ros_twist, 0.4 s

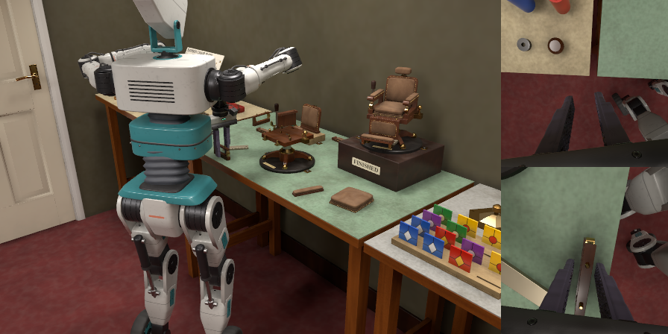R 286 -93 20, 0 0 -100, -80 60 0, 33. L 464 252 154, 0 0 -100, -42 -91 0, 33. Base. Camera -1421 -805 753, 87 30 -40, 31 -95 -4

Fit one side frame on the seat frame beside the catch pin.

right_twist: {linear: {x: -0.001, y: 0.000, z: -0.005}, angular: {x: 0.00, y: 0.00, z: 0.00}}
right_gripper: {position: 0.000}
left_twist: {linear: {x: 0.000, y: 0.000, z: 0.000}, angular: {x: 0.00, y: 0.00, z: 0.00}}
left_gripper: {position: 0.033}
cmd_vel: {linear: {x: 0.000, y: 0.000}, angular: {z: 0.000}}
